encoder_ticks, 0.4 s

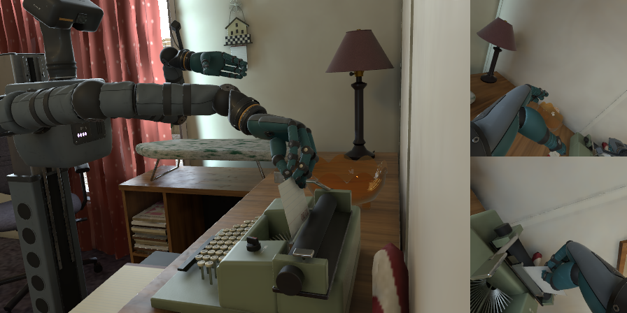R joints 97 10 -108 39 47 -55 39, 722 -196 187, 28 -55 -79, 96 8 28, 0, tips 16 40 124, 20 50 126, 4 51 124, -12 52 121, -27 49 109. L joints 31 67 21 140 63 -83 109, 420 242 384, 68 -63 -37, -70 -71 -9, 96, tips 15 12 123, 21 -106 124, 4 -106 125, -13 -107 122, -28 -104 102. Torso joints 601. Camera 871 -826 374, -37 90 -21, 93 37 -7
3150,2160,825,2494,2579,1417,2487,0,16,40,124,20,50,126,4,51,124,-12,52,121,-27,49,109,2396,2812,2283,3637,2760,1108,3290,96,15,12,123,21,-106,124,4,-106,125,-13,-107,122,-28,-104,102,601

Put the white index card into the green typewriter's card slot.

3126,2145,840,2436,2590,1456,2474,0,17,59,116,20,39,121,4,46,122,-12,51,121,-27,49,109,2396,2812,2283,3637,2760,1108,3290,96,15,12,123,21,-106,124,4,-106,125,-13,-107,122,-28,-104,102,601
